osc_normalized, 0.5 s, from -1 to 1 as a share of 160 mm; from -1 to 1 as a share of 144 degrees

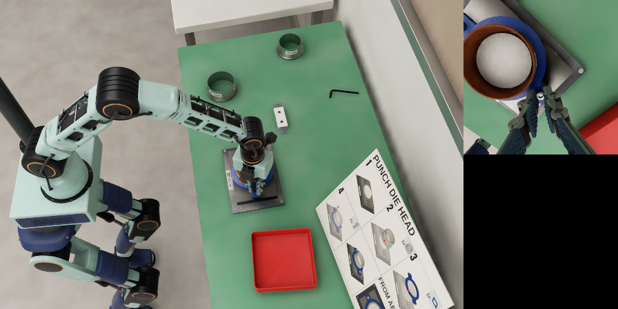R 562 -22 68, 0 0 -100, 89 -45 0, 11. Base. Camera 561 -768 1446, -4 53 -85, 100 -5 -8

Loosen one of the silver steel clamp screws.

[-0.006, 0.001, 0.000, 0.000, 0.001, 0.444, 0.90, 0.000, 0.000, 0.000]
